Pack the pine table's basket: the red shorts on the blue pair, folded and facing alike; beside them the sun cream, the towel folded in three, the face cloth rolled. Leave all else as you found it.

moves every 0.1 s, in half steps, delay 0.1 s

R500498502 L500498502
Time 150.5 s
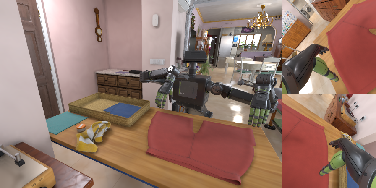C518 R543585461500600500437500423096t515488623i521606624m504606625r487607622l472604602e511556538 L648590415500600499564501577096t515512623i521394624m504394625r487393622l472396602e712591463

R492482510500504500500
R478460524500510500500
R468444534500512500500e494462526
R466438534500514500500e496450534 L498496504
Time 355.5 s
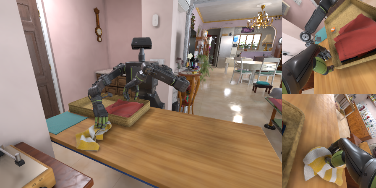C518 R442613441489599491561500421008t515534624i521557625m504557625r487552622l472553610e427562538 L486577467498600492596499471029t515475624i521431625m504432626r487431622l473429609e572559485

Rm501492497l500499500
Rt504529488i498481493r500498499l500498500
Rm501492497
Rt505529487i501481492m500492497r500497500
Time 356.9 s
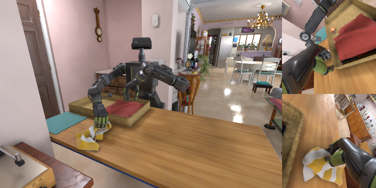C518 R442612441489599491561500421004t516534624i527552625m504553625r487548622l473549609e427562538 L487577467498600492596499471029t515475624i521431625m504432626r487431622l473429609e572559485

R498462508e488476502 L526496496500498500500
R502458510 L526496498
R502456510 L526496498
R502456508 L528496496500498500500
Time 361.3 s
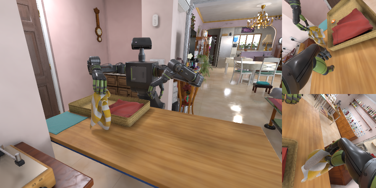C518 R443562454497598479553483417002t516535624i528551626m504553625r487547621l473549609e403541551 L526573461499600491599500487029t515475624i521431625m504432626r487431622l473429609e603556501

hold
R498476516
R498456530496500498500
R496448536
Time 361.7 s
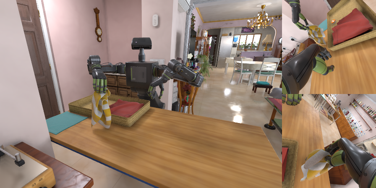C518 R443559456497598478553483417002t516535624i528551626m504553625r487547621l473549609e403540551 L526573461499600491599500487029t515475624i521431625m504432626r487431622l473429609e603556501

R496450536496500498500
R498450534496500496500
R498450534
R498450534498500498500
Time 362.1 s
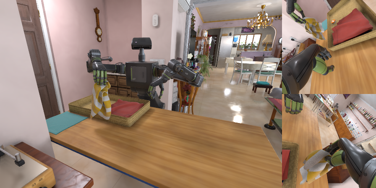C518 R442549463499597475552479417002t515536624i528552626m504554625r487547621l473549609e398537556 L526573461499600491599500487029t515475624i521431625m504432626r487431622l473429609e603556501

R498450534496500498500
R498450534496500498500
R498450534496498498500
R498450534496498498500
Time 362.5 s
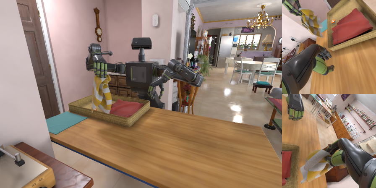C518 R442538469501596472552476418002t515536624i528552626m504554625r487547621l473549609e396533560 L526573461499600491599500487029t515475624i521431625m504432626r487431622l473429609e603556501

R498454532498500498500
R498472522
R498490510
hold
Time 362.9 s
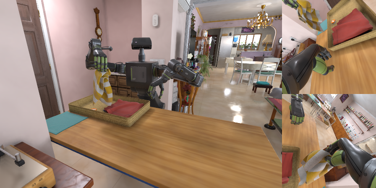C518 R442531475501596471552475418002t515536624i528552626m504554625r487547621l473549609e394530563 L526573461499600491599500487029t515475624i521431625m504432626r487431622l473429609e603556501

hold
hold
B500501500
B500505500
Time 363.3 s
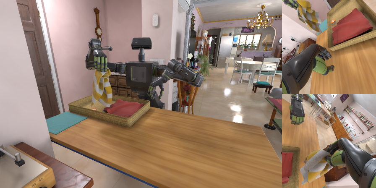C518 R442531474502596471552475418002t515536624i528552626m504554625r487547621l473549609e394530563 L526573461499600491599500487029t515475624i521431625m504432626r487431622l473429609e603556501

B500511500
B499519500
B499526499
L506500500500500502500 B499533499
